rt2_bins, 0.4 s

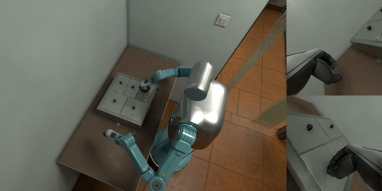R 418 -139 152, -7 -2 -100, 96 26 -7, 14, tips 16 29 124, 21 59 125, 4 57 125. L 491 332 208, 20 -3 -98, -97 14 -20, 28, tips 15 -25 125, 22 -69 125, 4 -69 126. Base. Camera 227 656 1426, 12 -50 -86, -93 -35 7

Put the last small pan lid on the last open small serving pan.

0 126 127 125 134 116 128 255 128 128 128 128 128 128 128 129 129 128 128 128 128 128 128 179 128 128 128 128 128 128 128 128 128 128 128 128
